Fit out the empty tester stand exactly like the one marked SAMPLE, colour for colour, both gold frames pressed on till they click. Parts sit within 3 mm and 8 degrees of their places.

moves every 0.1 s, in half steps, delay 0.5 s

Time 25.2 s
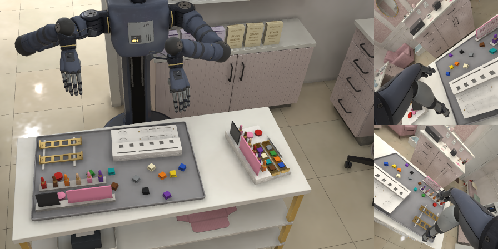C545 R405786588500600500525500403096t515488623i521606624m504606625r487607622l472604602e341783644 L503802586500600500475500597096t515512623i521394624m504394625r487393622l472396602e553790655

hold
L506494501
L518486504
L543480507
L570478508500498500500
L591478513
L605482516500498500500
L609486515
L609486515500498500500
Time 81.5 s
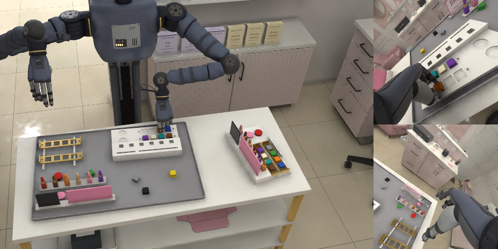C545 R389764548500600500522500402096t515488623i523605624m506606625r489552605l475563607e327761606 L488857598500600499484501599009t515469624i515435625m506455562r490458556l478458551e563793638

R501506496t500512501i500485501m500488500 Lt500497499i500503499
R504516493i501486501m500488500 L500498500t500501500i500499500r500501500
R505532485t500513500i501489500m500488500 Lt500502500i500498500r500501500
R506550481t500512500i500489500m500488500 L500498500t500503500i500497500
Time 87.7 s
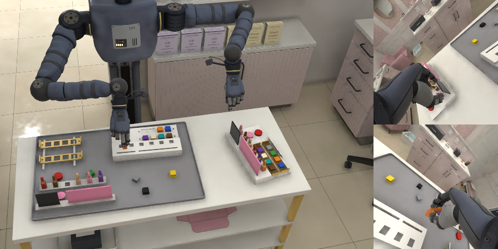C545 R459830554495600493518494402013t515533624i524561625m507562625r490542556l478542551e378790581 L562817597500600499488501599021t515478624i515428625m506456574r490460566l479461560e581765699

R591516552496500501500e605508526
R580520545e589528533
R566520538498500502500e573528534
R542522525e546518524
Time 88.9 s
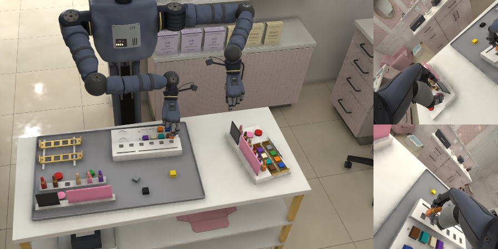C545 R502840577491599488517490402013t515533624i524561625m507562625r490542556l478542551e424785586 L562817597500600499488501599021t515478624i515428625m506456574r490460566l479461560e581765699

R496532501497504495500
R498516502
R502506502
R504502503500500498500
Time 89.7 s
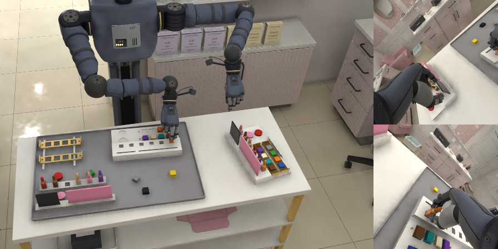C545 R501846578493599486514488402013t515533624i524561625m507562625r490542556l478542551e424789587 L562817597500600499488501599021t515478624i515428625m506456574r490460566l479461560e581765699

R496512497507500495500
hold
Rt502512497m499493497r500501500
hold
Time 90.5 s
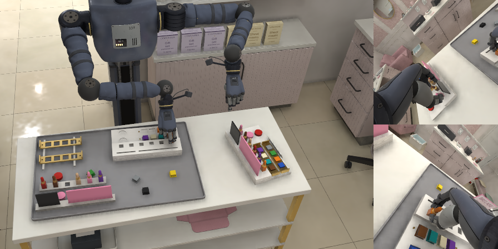C545 R501849577502600498514498401013t515533624i524561625m507562625r490542556l478542551e417791585 L562817597500600499488501599021t515478624i515428625m506456574r490460566l479461560e581765699

R500498500t500497500i500503500m500504500
R500490500t500496500i500504500m500504500
R500478500t500494500i500506500m500506500r500499502l501498502
R500460500t500495500i500505500r500499506l500499503
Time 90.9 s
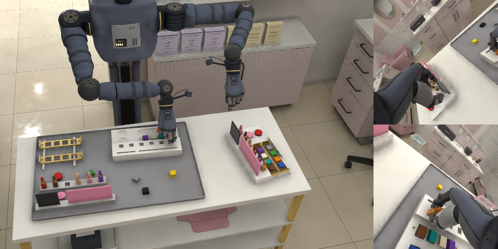C545 R501849577502600498514498401015t515532624i524562625m507562625r490543556l478542551e417791585 L562817597500600499488501599021t515478624i515428625m506456574r490460566l479461560e581765699

R498444500t500496500r500499506l500498506e498478491
R489428492r500500503e490472488
R475420481500500502500m499501500r500500502l500500503
R447440460501498506500r500500502l501500502
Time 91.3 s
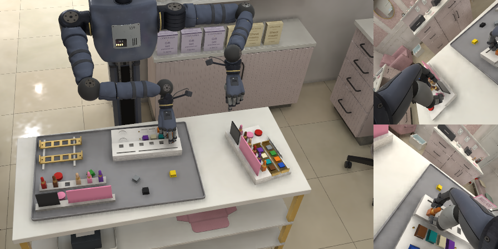C545 R501847577502600498514498401025t515527624i524567625m507567625r490541557l478541552e417790585 L562817597500600499488501599021t515478624i515428625m506456574r490460566l479461560e581765699

R424470445500498508500r500499503
R411490437500498508500r500500502
R410500434500498508500r500500502l500500501
R412506435500498508500e418494491
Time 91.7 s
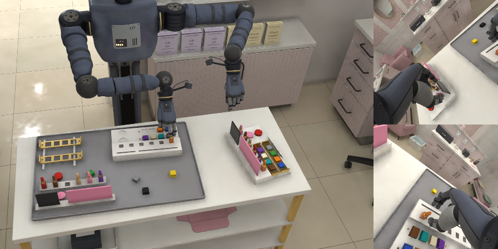C545 R498833575502600498514497401031t515524624i524570625m507570625r490541562l478539557e414784582 L562817597500600499488501599021t515478624i515428625m506456574r490460566l479461560e581765699

R413510435498498508500e417498497
R413510435498498508500e420498502
R411510437498498508500
R411512437500498508500
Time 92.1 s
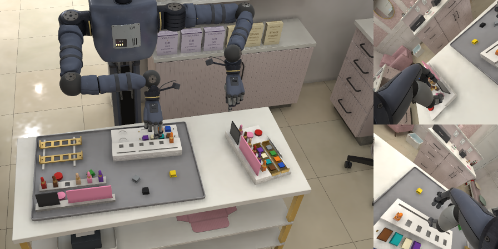C545 R480829562496600498516499401032t515523624i524570625m506571625r490540565l479539559e398779578 L562817597500600499488501599021t515478624i515428625m506456574r490460566l479461560e581765699

R412512435500498510500
R413514435498498508500
R413518435498498508500
R415528437498498508500
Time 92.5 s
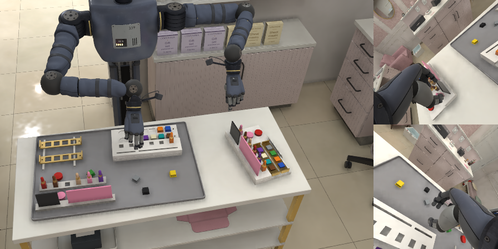C545 R461831548490599497518499402032t515523624i524570625m506571625r490540566l478539560e380778578 L562817597500600499488501599021t515478624i515428625m506456574r490460566l479461560e581764699

R422538443498498508500
R449556463
R477566485500500502500
R495558497
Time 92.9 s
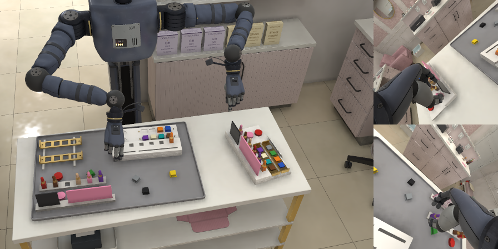C545 R442834534484599497520500402032t515523624i524570625m506571625r490540566l478539560e367776580 L562817597500600499488501599021t515478624i515428625m506456574r490460566l479461560e581764699

R502536500
R502518500
hold
hold
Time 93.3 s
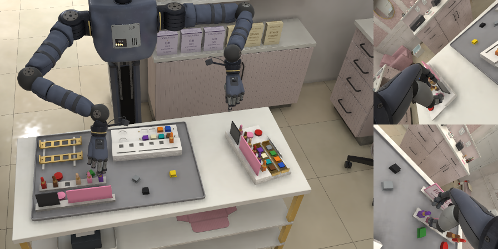C545 R430846526480598496520501402032t515523624i524570625m506571625r490540566l478539560e362780583 L561817597500600499488501599021t515478624i515428625m506457574r490460566l479461560e581764699

hold
R500512502498504502500t500504500i500496500m500497500
R502524502497506504500t500505500m500496500
R502524502i500496500m500496500
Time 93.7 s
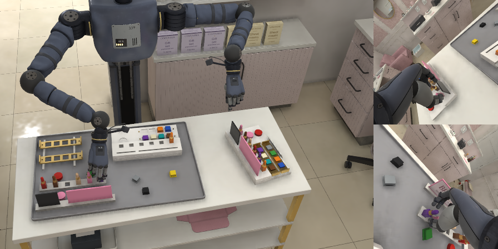C545 R430851525480598496520500402032t515523624i524570625m506571625r490540566l478539560e363782583 L562817597500600499488501599021t515478624i515428625m506456574r490460566l479461560e581764699

R500512500t500504500i500496500m500496500
R500506500t500504500i500496500m500496500
Rt500504500i500495500m500496500
Rt500504500i500495500m500496500
R500498500t500499500i500497500m500496500
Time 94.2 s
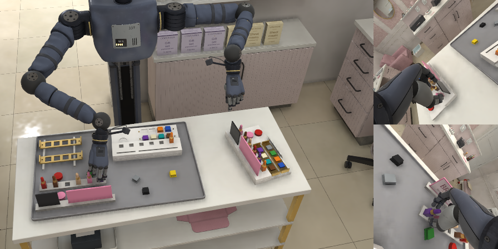C545 R430854526478598496518499402025t515527624i524566625m506568625r490540566l478539560e364784583 L562817597500600499488501599021t515478624i515428625m506456574r490460566l479461560e581764699

R500492500t500501500i499499500m501500500
R500484502t501508498i499497499m500499499r500500499l501500499
R500470502t501514496i499495498m500497498r500500497l501500497
R502460502t501515495i499493497m499494497
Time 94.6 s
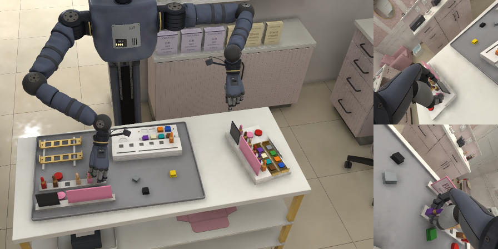C545 R430855526478598495518499402016t515531624i524562625m506563625r490540566l478539560e365784583 L562817597500600499488501599021t515478624i515428625m506456574r490460566l479461560e581764699

R514454511498500500500r500500497l501500497
R530454525498500502500i499492498r500500497l501500498
R551464541497502504500m500494498l500500498
R570476557497502504500r500500497l500500498
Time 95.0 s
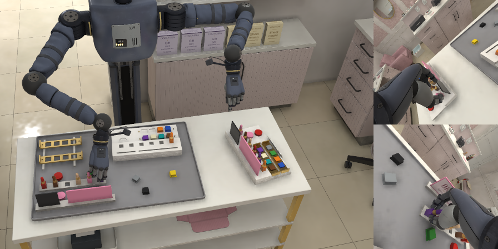C545 R431853526478598495518499402015t515532624i524561626m506562625r490540566l479539559e364783582 L562817597500600499488501599021t515478624i515428625m506456574r490460566l479461560e581764699

R578484565497500504500
R578488565495500503500r500501497l500501498
R578490565
R578492565497502504500
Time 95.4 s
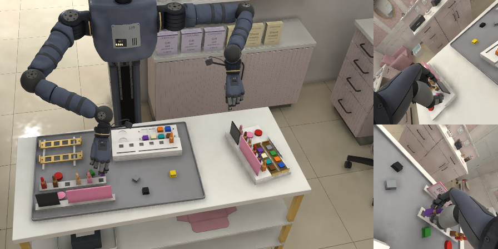C545 R435843529478597494518498402013t515533624i524561625m506562624r490540561l479539556e366779581 L561817597500600499488501599021t515478624i515428625m506456574r490460566l479461560e581764699

R580492566497502504500r500501498l500501498
R580492566495500503500e590488498
R578492565495500503500e591492505
R579492563495500503500t502513496r499502499l500501500e589514514
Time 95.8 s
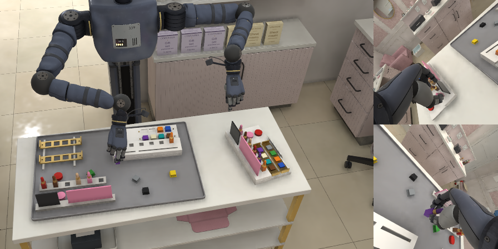C545 R451840543476597491517495402013t515533624i524560626m506562625r490540558l479540553e380780578 L562817597500600499488501599021t515478624i515428625m506456574r490460566l479461560e581764699

R578496565498500502500
R575498563498500502500
R566502557495500503500
R554506546
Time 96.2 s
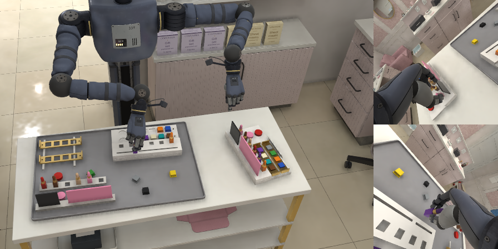C545 R468838557474596488517492402013t515533624i524560626m506562625r490541556l478541551e400780578 L562817597500600499488501599021t515478624i515428625m506456574r490460566l479461560e581765699

R533512529
R514516513
R504512503
hold
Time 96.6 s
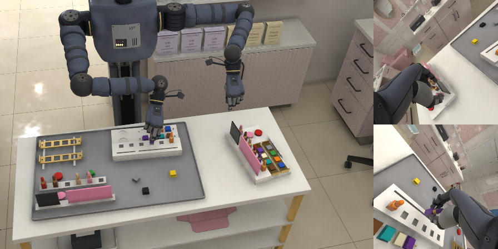C545 R485837570472595486517491402013t515533624i524560626m506562625r490543556l478542551e418782583 L562817597500600499488501599021t515478624i515428625m506456574r490460566l479461560e581765699

hold
hold
R498518502495508497500
R498534502491512492500
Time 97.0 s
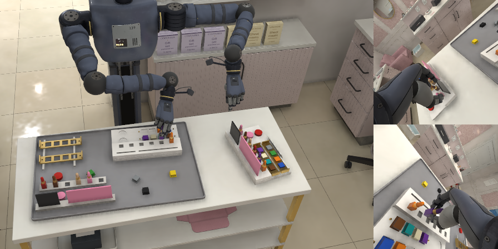C545 R491840576471595485517490402013t515533624i524560626m506562625r490543556l478542551e424784586 L562817597500600499488501599021t515478624i515428625m506457574r490460566l479461560e581765699

R498530502493508494500
R500516502e501518506
R501508504e503512505
R503504505502500498500
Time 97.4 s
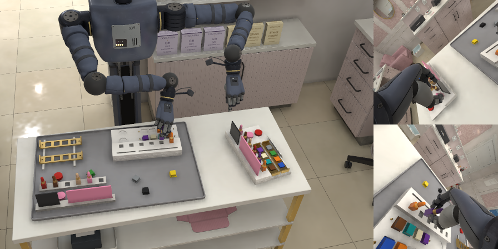C545 R491840576472595485516489402013t515533624i524560626m506562625r490543556l478542551e424785586 L562817597500600499488501599021t515478624i515428625m506456574r490460566l479461560e581765699

R500504498509500494500
R493508492517500489500
R491514492517498487500
R493514492512500490500
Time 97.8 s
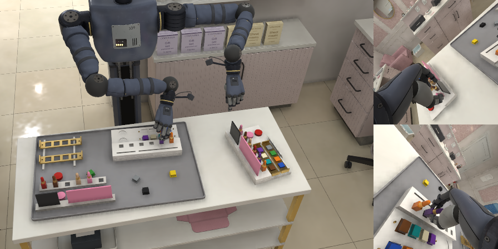C545 R491846576474595482511485402013t515533624i524560626m506562625r490543556l478542551e425789588 L562817597500600499488501599021t515478624i515428625m506456574r490460566l479461560e581765699

R497510495507500495500
hold
hold
hold
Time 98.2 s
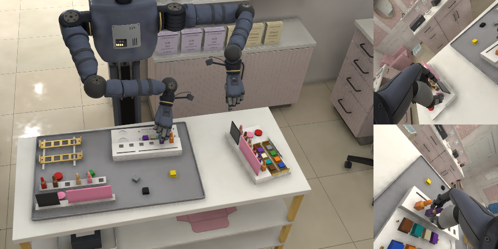C545 R491848575479597490510492401013t515533624i524560626m506562625r490543556l478542551e420790586 L562817597500600499488501599021t515478624i515428625m506456574r490460566l479461560e581765699

Rt501510498i499494498m500495499
R498498500t500503499i500498499m500498499
Rt500499500i500501500m500501500
R500496500t500498500i500503500m500502500
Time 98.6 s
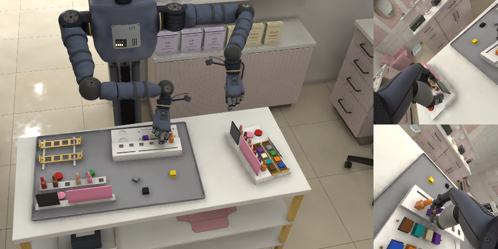C545 R491849575482598494510496401013t515533624i524560626m506562625r490543556l478542551e418791585 L562817597500600499488501599021t515478624i515428625m506456574r490460566l479461560e581765699

R500490500t500497500i500504500m500504500
R500480500t500496500i500504500m500504500
R500462500t500494500i500508500m500506500r500498504l501498503
R498446500r500499504l500499503
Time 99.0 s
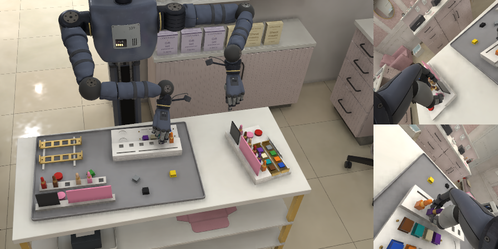C545 R490849575482598494510496401015t515531624i524561625m506562625r490543556l478542551e418790585 L562817597500600499488501599021t515478624i515428625m506456574r490460566l479461560e581765699

R489428496i499504500r500498507l500499504e486470487
R476418489500500498500r500500504e472448478
R446434472r500500503e445426468
R419460459501498496500r500500502l500500502e417432468
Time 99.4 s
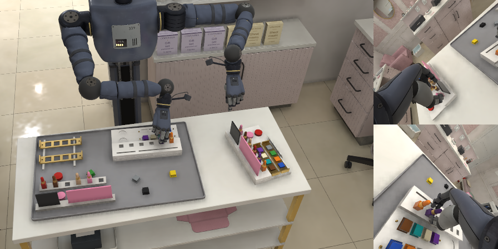C545 R491846575482598494510496401023t515528624i524565626m506566625r490543556l478542551e418788584 L562817597500600499488501599021t515478624i515428625m506456574r490460566l479461560e581765699

R404482451503498496500t500499500r500500502e393456474
R400492449503498496500r500500502e389480485
R402498449503498496500l501500501
R404500449503498496500r500499501
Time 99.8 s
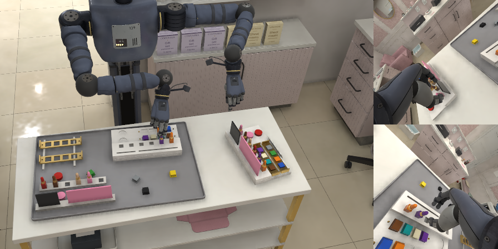C545 R487831573483598494510496401031t515524624i524571626m506570625r490541563l478541556e412777580 L562817597500600499488501599021t515478624i515428625m506457574r490460566l479461560e581765699

R402504451503498496500
R402502449501500496500l500499501
R402504449501500496500
R404504451501498496500
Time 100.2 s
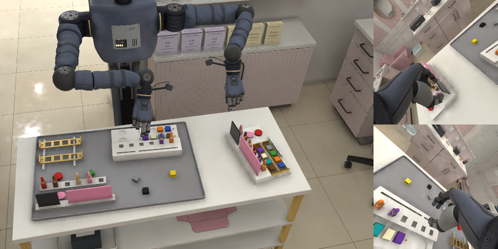C545 R467827563486599495512496401032t515523624i523571626m506570625r490541565l478540557e388771576 L562817597500600499488501599021t515478624i515428625m506457574r490460566l479461560e581764699

R404502451501498496500
R402502449501498496500l501500501
R402504449503498496500
R402504451503498496500e427506548
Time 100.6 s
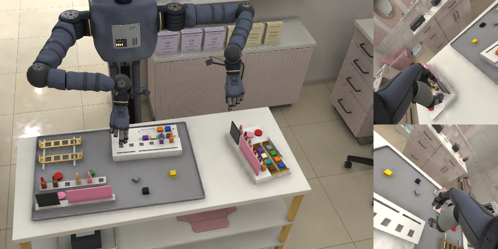C545 R446828552489599496512497401032t515523624i523571626m506570625r490540566l478540559e365769580 L562817597500600499488501599021t515478624i515428625m506457574r490460566l479461560e581765699

R402502449501498496500e435506548
R402502449501500494500
R404504449501500494500
R404508451501498496500
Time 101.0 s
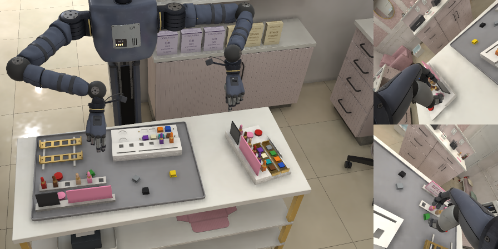C545 R425828541492600497514498401032t515523624i523571626m506570625r490540566l479539559e345769589 L562817597500600499488501599021t515478624i515428625m506457574r490460566l479461560e581765699

R404514451501498496500
R406522452501498496500
R414538453501498496500
R425556460
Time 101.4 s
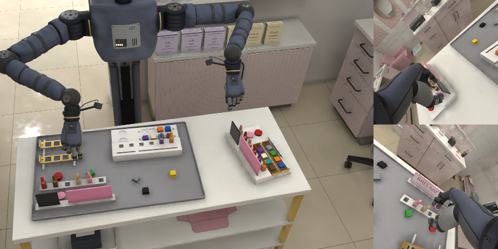C545 R404829530495600499515499401032t515523624i523571626m506570625r490540566l479539560e333769599 L562817597500600499488501599021t515478624i515428625m506457574r490460566l479461560e581765699

R452568476498500498500
R478570489
R495556497
R500536500500500500500
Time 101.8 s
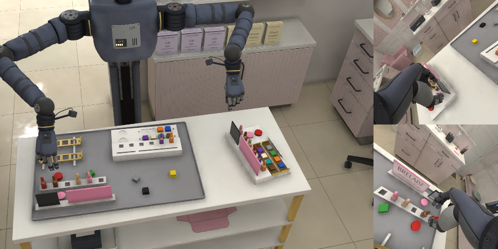C545 R384833520498600500517500401032t515523624i523571626m506570625r490540566l479539560e328770604 L562817597500600499488501599021t515478624i515428625m506457574r490460566l479461560e581765699

R502516500
hold
R500500500
hold
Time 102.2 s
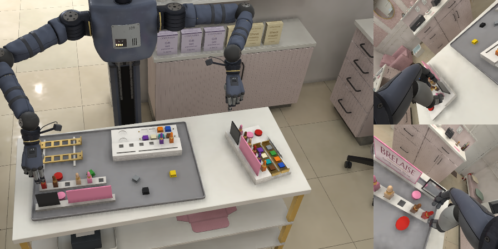C545 R375847515500600500517500401032t515523624i523571626m506570625r490540566l479539560e329775604 L561817597500600499488501599021t515478624i515428625m506456574r490460566l479461560e581765699

R500502500t500504500i500495500m500496500
R500512500t500505500m500495500
R500524500502498498500i500494500m500495500
R498522500t500504500i500494500m500495500
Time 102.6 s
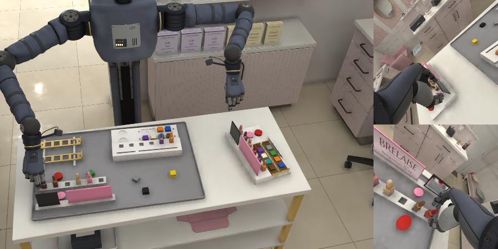C545 R375851515500600500517500401032t515523624i523571626m506570625r490540566l479539560e330776603 L562817597500600499488501599021t515478624i515428625m506457574r490460566l479461560e581765699

R498514500t500504500i500494500m500495500
R500506500t500504500i500494500m500495500
Rt500504500i500494500m500495500
Rt501503499i500498499m500499499
R500500500t501509497i499496498m500497498r500500498l500500498
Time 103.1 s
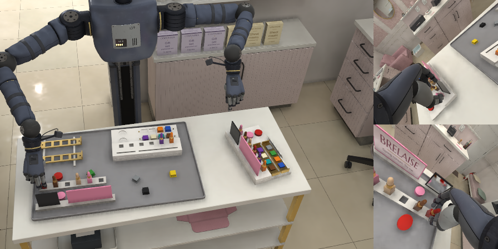C545 R375854515501600501518501402020t515528624i523564626m506564625r490540566l479539560e330777603 L562817597500600499488501599021t515478624i515428625m506457574r490460566l479461560e581765699

R500494500t502514495i499494497m500495497r500500497
R500484500r500500497l501500497
R500470500t501513496i499492497m499493497r500500497
R500458502r500500497l501501498
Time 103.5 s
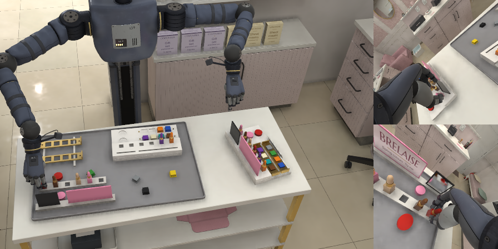C545 R375855515501600501518501402015t515530625i524559626m506560626r490540566l479539560e331777603 L562817597500600499488501599021t515478624i515428625m506457574r490460566l479461560e581765699

R504440503r500500497l500500498
R511424504r500500497l500500498e488470510
R524414513498500502500e488468510
R542414525m500494498r500501497l500501498e493472505
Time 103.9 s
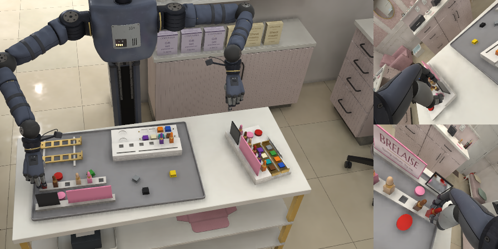C545 R375852515501600501518501402013t515532624i524560625m507560625r490540563l479540557e330776603 L562817597500600499488501599021t515478624i515428625m506457574r490460566l479461560e581765699

R564428538498500502500e501476496
R580450545497500504500e508484489
R590474549r500501499l500501498
R594490550498500502500
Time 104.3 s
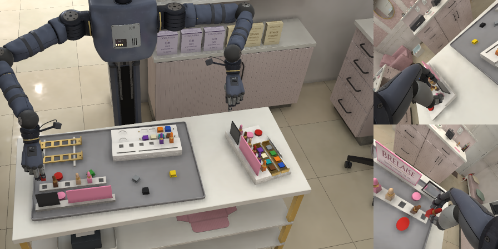C545 R377837516500600500518500402013t515532624i524559625m506560625r490540559l479540554e327771605 L561817597500600499488501599021t515478624i515428625m506457574r490460566l479461560e581764699

R595504553498500502500
R595510555498502502500r500501499
R595514555498502502500
R595514555497500504500
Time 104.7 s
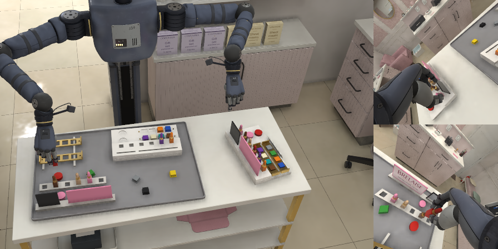C545 R393825525499600498518498402013t515532624i524559625m506560625r490541557l478541552e329767603 L562817597500600499488501599021t515478624i515428625m506457574r490460566l479461560e581764699

R595514553
R595514553498500502500e575512452
R595514555498500502500e583512454
R595512555497500504500e589516457
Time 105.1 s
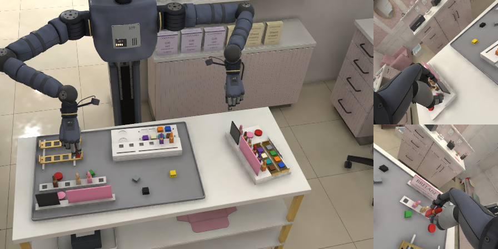C545 R414827537497600495517496401013t515532624i524559625m506560625r490542556l478542551e337770596 L562817597500600499488501599021t515478624i515428625m506457574r490460566l479461560e581765699

R595512555e598514461
R595514555498500502500e601518468
R593514552495500503500
R593514552
